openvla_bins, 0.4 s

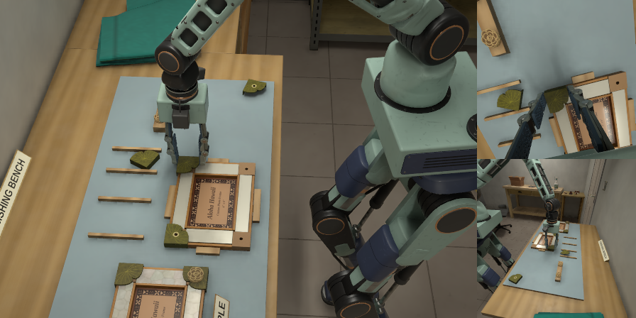R -109 -10 1341, 1 67 74, 100 4 -5, 47. Base. Camera 1037, -1 -67 -74

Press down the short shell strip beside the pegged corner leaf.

128 134 135 128 128 128 71 128 128 128
